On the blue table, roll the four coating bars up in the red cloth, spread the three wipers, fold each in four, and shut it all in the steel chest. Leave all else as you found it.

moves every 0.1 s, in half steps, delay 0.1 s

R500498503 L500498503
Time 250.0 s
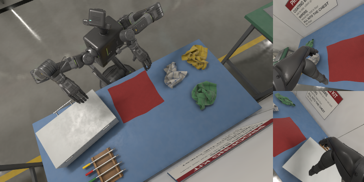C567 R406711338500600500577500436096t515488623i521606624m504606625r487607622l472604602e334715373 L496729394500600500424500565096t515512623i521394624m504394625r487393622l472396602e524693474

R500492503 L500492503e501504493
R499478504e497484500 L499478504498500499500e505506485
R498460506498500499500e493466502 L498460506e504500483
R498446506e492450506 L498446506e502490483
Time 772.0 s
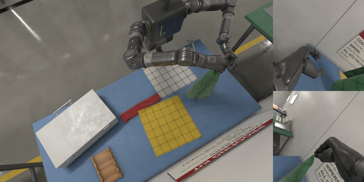C567 R600679354558581497581442494000t514544624i522550626m505544624r490543556l478542551e488690378 L652753399453523415412500548040t515481624i523425626m506426625r490460566l479461559e670730526

R493496502499470502500e527514497 L492502493497504503500
R495496503499472502500 L492500493496506502500
R495498503499472502500 L493502496
R493498505500472503500 L494502495497504500500
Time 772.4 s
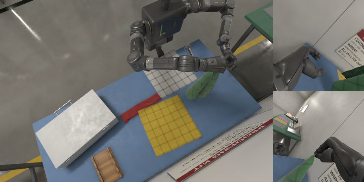C567 R599679355557582508581443511000t514544624i522550626m505544624r490543556l478542551e494693377 L651754398450521416414500551040t515481625i523425626m506426625r490460566l479461559e670733525

R493498505502472501500 L492502493496506502500
R495498503502472501500 L492502493
R494498500499472502500 L492502493497504500500
R495498503499474502500 L492500493497504500500
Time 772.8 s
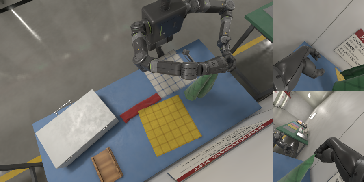C567 R598679355553583519578444527000t514544624i522550626m505544624r490543556l478542551e504693378 L650755396447519417416500554040t515481625i523425626m506426625r490460566l479461559e669737524

R495498503499484502500
L497498500499502502500
L497496500
hold
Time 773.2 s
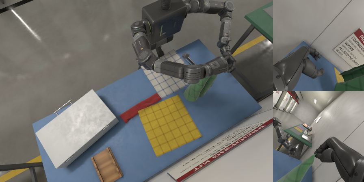C567 R598679356551583522576444533000t514544624i522550626m505544624r490543556l478542551e508691379 L650755395446517418417500555040t515481625i523425626m506426625r490460566l479461559e669738524

hold
hold
hold
hold
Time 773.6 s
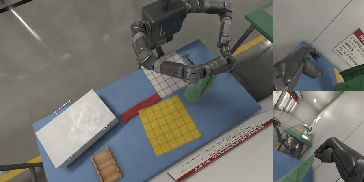C567 R598679356551583522576444533000t514544624i522550626m505544624r490543556l478542551e508691379 L650755395446517418417500555040t515481625i523425626m506426625r490460566l479461559e669738524

hold
hold
hold
hold
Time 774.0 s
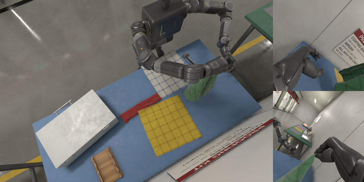C567 R598679356551583522576444533000t514544624i522550626m505544624r490543556l478542551e508691379 L649755395446517418417500555040t515481625i523425626m506426625r490460566l479461559e669738524

hold
hold
hold
hold
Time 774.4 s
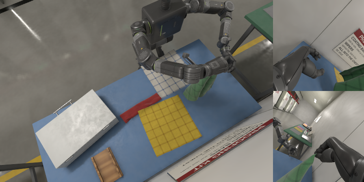C567 R598679356551583522576444533000t514544624i522550626m505544624r490543556l478542551e508691379 L649755395446517418417500555040t515481625i523425626m506426625r490460566l479461559e669738524

hold
hold
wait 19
L487500484499508502500t500499500i500501500
L480504465497516503500t500493499i500504500m500502500r500500499e495530466
